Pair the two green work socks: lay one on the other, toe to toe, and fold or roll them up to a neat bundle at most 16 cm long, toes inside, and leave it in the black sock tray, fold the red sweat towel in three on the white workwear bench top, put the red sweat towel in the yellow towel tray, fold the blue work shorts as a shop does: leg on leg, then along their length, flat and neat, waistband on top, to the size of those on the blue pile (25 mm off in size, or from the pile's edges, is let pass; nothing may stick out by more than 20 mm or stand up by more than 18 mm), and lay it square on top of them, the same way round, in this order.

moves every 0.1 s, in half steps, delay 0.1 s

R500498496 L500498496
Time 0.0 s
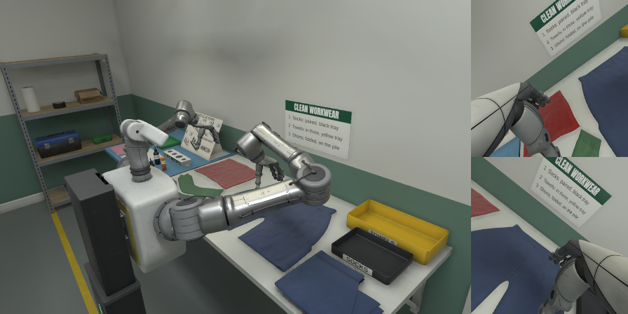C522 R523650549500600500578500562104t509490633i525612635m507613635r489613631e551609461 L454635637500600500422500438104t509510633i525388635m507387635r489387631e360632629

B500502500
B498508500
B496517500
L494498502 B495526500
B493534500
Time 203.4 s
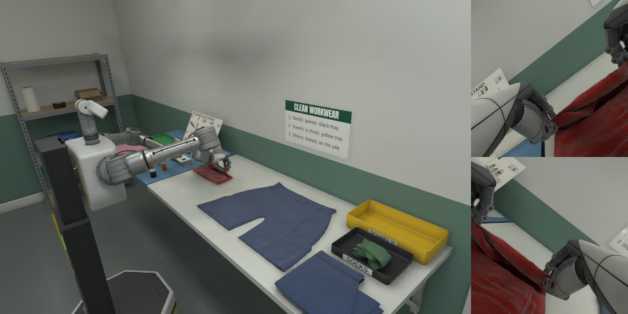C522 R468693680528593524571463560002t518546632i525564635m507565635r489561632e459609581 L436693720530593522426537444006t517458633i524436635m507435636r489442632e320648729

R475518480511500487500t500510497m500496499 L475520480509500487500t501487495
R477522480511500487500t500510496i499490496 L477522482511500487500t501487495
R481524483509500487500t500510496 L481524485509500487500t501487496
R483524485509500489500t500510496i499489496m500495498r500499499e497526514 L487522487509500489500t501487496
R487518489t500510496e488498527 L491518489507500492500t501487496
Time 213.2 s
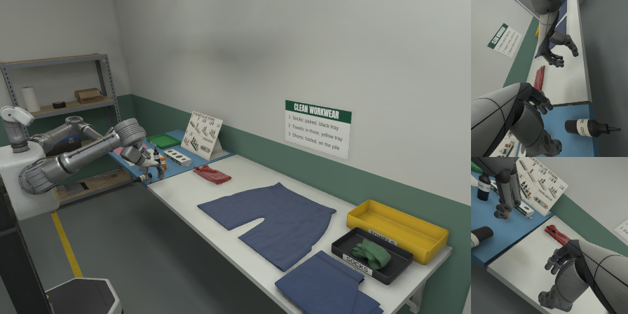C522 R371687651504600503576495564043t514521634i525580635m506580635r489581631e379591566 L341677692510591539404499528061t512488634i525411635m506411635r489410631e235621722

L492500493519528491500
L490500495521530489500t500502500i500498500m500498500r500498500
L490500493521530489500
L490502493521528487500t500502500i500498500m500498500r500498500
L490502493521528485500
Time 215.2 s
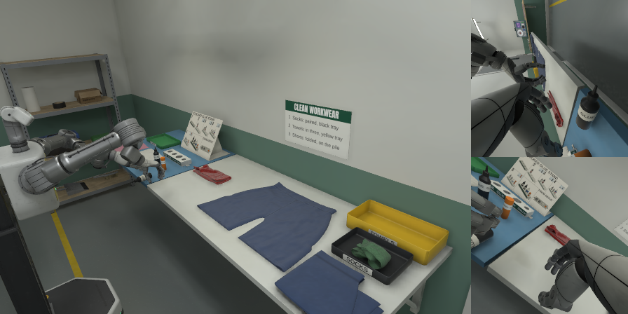C522 R371687651504600503576495564043t514521634i525580635m506580635r489581631e379591566 L338682690565545561431501573071t512493634i525406635m506405635r489405631e215645721

L494538496517506485500
L496538498511504491500
L498538496506502494500
L502540498
L502540498
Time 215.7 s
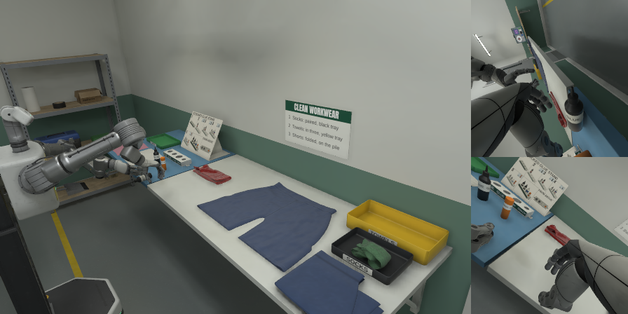C522 R371687651504600503576495564043t514521634i525580635m506580635r489581631e379591566 L337692690570534563434499575072t511493634i525405635m506405635r489404632e211659717

L502536500
L502528500
L500518500
L500506498
hold
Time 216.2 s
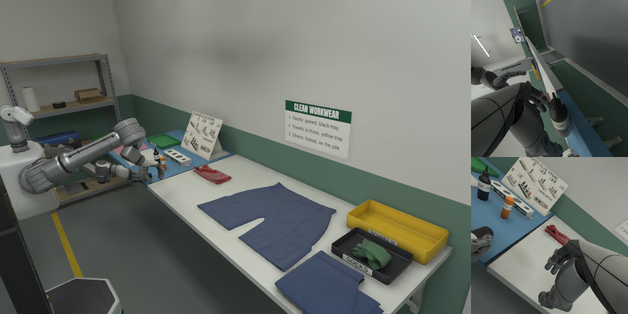C522 R371687651504600503576495564043t514521634i525580635m506580635r489581631e379591566 L338699690570534563434500575072t511493634i525405635m506405635r489404632e210665715

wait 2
L500500498
L500504498
L498506498
L498506498
L500506498
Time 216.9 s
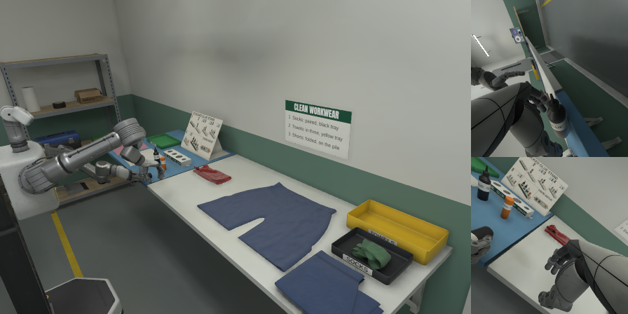C522 R371687651504600503576495564043t514521634i525580635m506580635r489581631e379591566 L338700690570534563433499575072t511493634i525405635m506405635r489404632e210666714

L500506498
L500506498
L500506498498500500500
L500506498
L498508498
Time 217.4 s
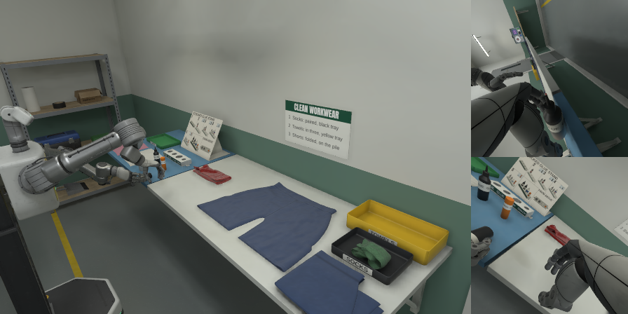C522 R371687651504600503576495564043t514521634i525580635m506580635r489581631e379591566 L338702690570535562434500575072t511493634i525405635m506405635r489404632e210668713

L498506498
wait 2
Lt500498500i500502500m500502500r500501500
Lt500497500m500501500r500503500
Lt500492500i500505500m500502500
Lt500499500i500501500m500501500
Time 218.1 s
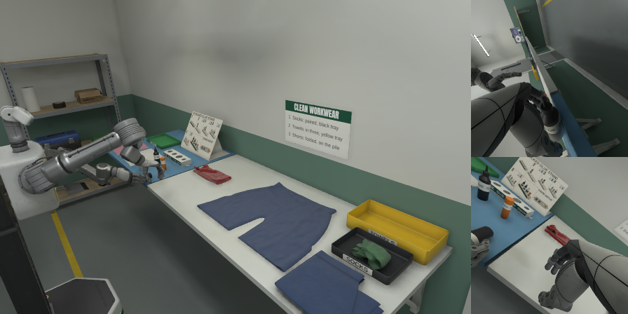C522 R371687651504600503576495564043t514521634i525580635m506580635r489581631e379591566 L338703690570535562434500575067t512490634i525407635m506406635r489406632e209668713

Lt500495500i500504500m500503500r500503500
Lt500500499i500502500m500501500r500501500
Lt500499500i500501500r500502500
Lt500501500m500502500
Lt500498500i500502500m500502500
Li500503500m500505500r500504500
Lt500496500m500501500
Lt500499500m500501500r500501500
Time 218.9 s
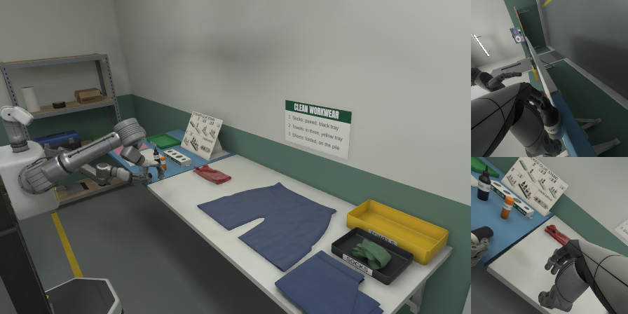C522 R371687651504600503576495564043t514521634i525580635m506580635r489581631e379591566 L338703690570535562434500575058t513486634i525412635m506411635r489411632e209668713

Lt500498500i500502500m500503500r500502500
Li500501500m500501500r500503500
Lt500494500i500504500m500502500
Lt500498500i500502500m500502500
Lt500498500i500502500m500502500
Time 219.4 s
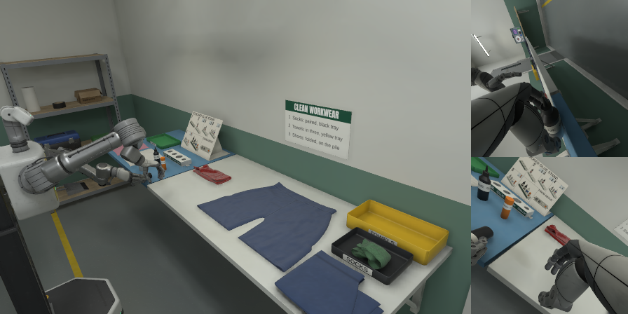C522 R371687651504600503576495564043t514521634i525580635m506580635r489581631e379591566 L338703690570535562434500575050t513481634i525416635m506414635r489415632e209668713

Lt500502500m500502500
Lt500500501i500502500r500502500
Lt500498500i500503500m500504500r500503500
Lt500496500m500501500
Lt500499500m500501500
Lt500498500i500502500m500503500r500503499
Lm500501500r500504499
Lt500493499i500504500m500502500r500503500
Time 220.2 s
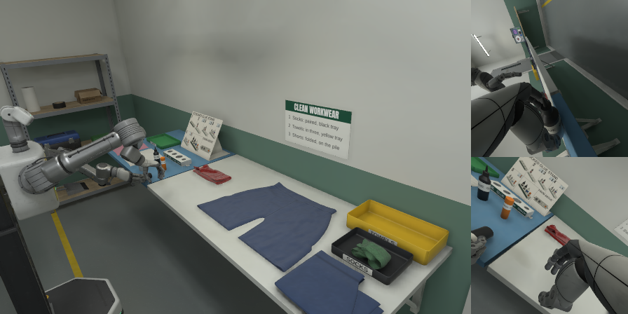C522 R371687651504600503576495564043t514521634i525580635m506580635r489581631e379591566 L338703690570535562434500575044t514479634i525420635m506419635r489419631e209668713

Lt500498500i500502500m500502500
Lt500497500i500502500m500501500
Lt500502500i499500500m500502500
Lt500499500i500502500r500502500
Lt500501500i500501500r500503500
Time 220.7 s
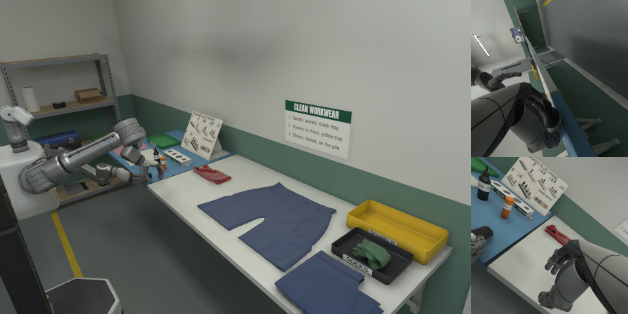C522 R371687651504600503576495564043t514521634i525580635m506580635r489581631e379591566 L338703690570535562434500575038t514476634i524422635m506421635r489421632e209668713

Lt500496500i500503500
Lt501490499i500505499m500502500
Lt501485497i499508498m500504499r500503500
Lt501487497m500503499r500503500
Lt501487497i499510498m500504499r500504500
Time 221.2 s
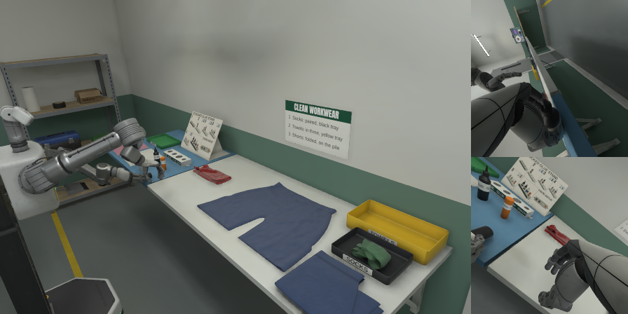C522 R371687651504600503576495564043t514521634i525580635m506580635r489581631e379591566 L338703690570535562434500575032t515472634i525424635m506423635r489426632e209668713

Lt500488497i499511498
Lt500488497
Lt500488497
Lt500488497
Lt500487497
Lt500487497
Lt500487497
Lt500487497
Lt500487497
Lt500487497
Lt500487497
Lt500487497
Lt500487497m500502500
L500492498t500487497
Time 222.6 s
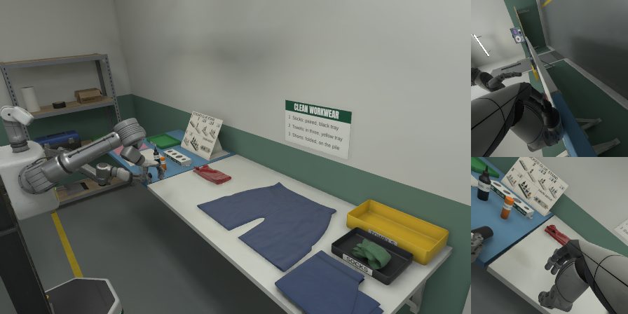C522 R371687651504600503576495564043t514521634i525580635m506580635r489581631e379591566 L338703690570535562434500575032t515472634i525424636m506424635r489429631e209668713

L500484498498502502500t500487497
L500472498496502506500t500487497
L502464500493500510500t500487497
L506458500491500511500t500487497
L506462502487500515500t500487497
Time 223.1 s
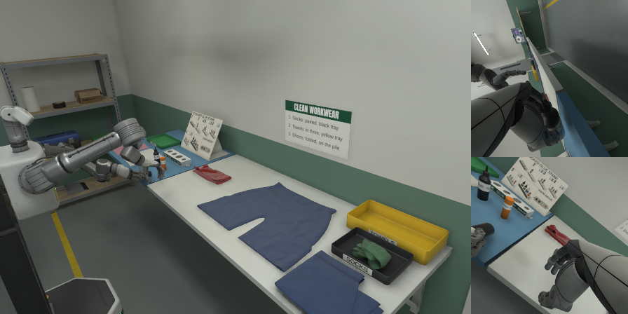C522 R371687651504600503576495564043t514521634i525580635m506580635r489581631e379591566 L338697690568541560434500575032t515472634i525424636m506424635r489429631e212659717

L506466502485500517500t500487497
L508468505483500519500t500487497
L508470507483500521500t500487497m500503499
L508472507480500523500t500487497
L509476509480500523500t499487497
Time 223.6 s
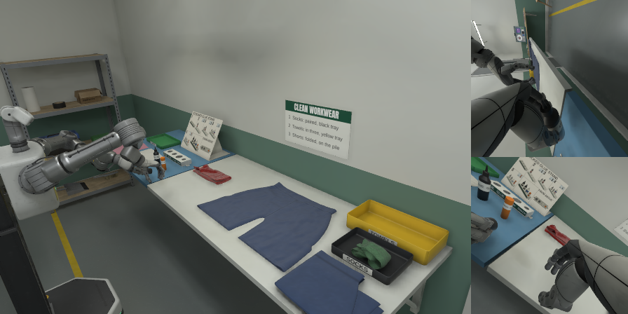C522 R371687651504600503576495564043t514521634i525580635m506580635r489581631e379591566 L340691692559561552434500575032t515472634i525424636m506424635r489429631e218639722

L512478507478500523500t499487497e540408509
Re502506500 L509480509478500525500t499487497e538408502
L509482509478500525500t499487497e538412498
L510488507480500523500t499487497e540418495
L510494507480498523500t499487497e549414489
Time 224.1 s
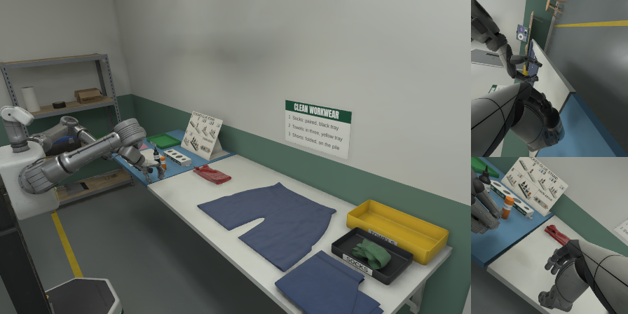C522 R371687651504600503576495564043t514521634i525580635m506580635r489581631e379591566 L342688694545580539435500576032t515472634i525424636m506424635r489429631e227617723

L511494509480498523500t499487497
L512492507483500521500t499487497
L510494505485500519500t499487497
L509502493485502517500t499487497
L508498499487500515500t499487497e620364418
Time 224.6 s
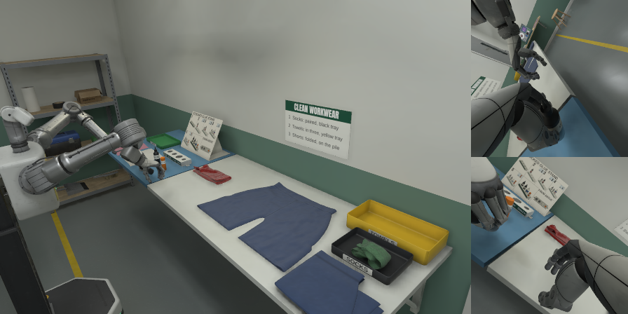C522 R371687651504600503576495564043t514521634i525580635m506580635r489581631e379591566 L344689695530592525435501576032t515472634i525424636m506424635r489429631e242592716

L513486515491496509500t499487497e597396426
L507484514493496510500t499487497e553456461
L498500504493498512500t499487497e527500490
L496504504491500513500t499487497e524510496
L502500506487500515500t499487497e530514494
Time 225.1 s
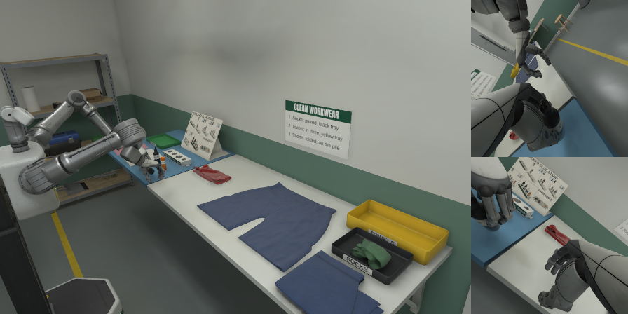C522 R371687651504600503576495564043t514521634i525580635m506580635r489581631e379591566 L346687697521596518434501575032t515472634i525424636m506424635r489429631e255580707

L508500507485500519500t499487497e536518494
L512498507483500521500t499487497e543522493
L511500509481500521500t499487497e545528493
L511498511481500521500t499487497e545534493
L511498511481500521500t499487497e544538495
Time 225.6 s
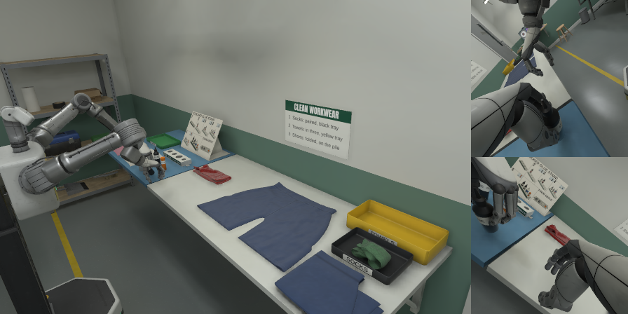C522 R371687651504600503576495564043t514521634i525580635m506580635r489581631e379591566 L348688700504600503434500575032t515472634i525424636m506424635r489429631e264585705

L511498511481498521500t499487497e544542495
L513498509483498521500t499487497e542552499
L513500509483500521500t499487497e542562499
L511500511483500521500t498487497e544568499
L511500511483500519500t498487497e540570497
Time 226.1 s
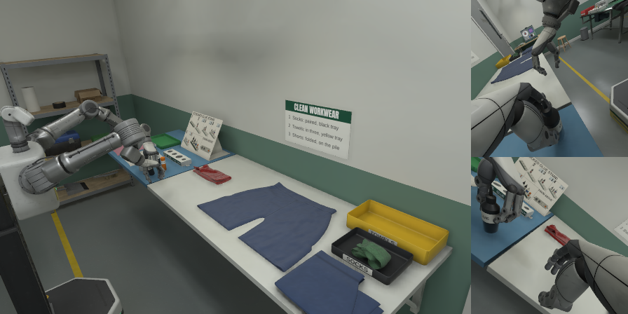C522 R371687651504600503576495564043t514521634i525580635m506580635r489581631e379591566 L350688702485598486434500575032t515472634i525424636m506424635r489429631e273596704

L509500509485500517500t498487497e532572498
L506500504489500513500t498487497e526562498
L504498502491500509500t498487497
Lt498487497
Lt498487497
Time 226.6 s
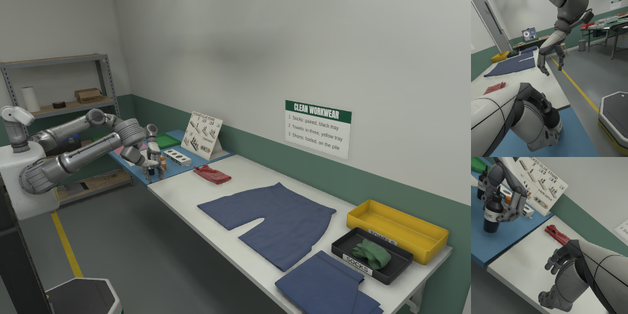C522 R371687651504600503576495564043t514521634i525580635m506580635r489581631e379591566 L352688703474594477434500575032t515472634i525424636m506424635r489429631e278608704

Lt498487497
Lt498487497
Lt498487497
Lt498487497
R498498498 Lt498487497
L498500498t498487497e502520502
L498504498t498487497e498524504
L496506498t498487497e500524504
L498504498t498487497m501502499e502524502
